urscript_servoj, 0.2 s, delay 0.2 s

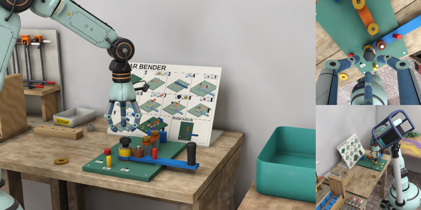R joints 40 9 109 8 54 107, 319 -267 114, -1 0 -100, -88 -48 1, 46, tips 0 -31 147, 27 16 146, -27 15 147. Torso joints 164. Base. Camera -929 -970 570, 88 41 -26, 42 -91 -2
servoj([0.6973, 0.1485, 1.9089, 0.1483, 0.9446, 1.8628])
rq_move(173)
set_thumb([0.000, -0.031, 0.147])
set_index([0.027, 0.016, 0.146])
set_middle([-0.027, 0.015, 0.147])
set_torso([0.164])
set_base([0.000, 0.000, 0.0000])

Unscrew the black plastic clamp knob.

servoj([0.6894, 0.2086, 1.9585, 0.1568, 0.8269, 1.8610])
set_thumb([0.000, -0.032, 0.147])
set_base([0.000, 0.000, 0.0001])
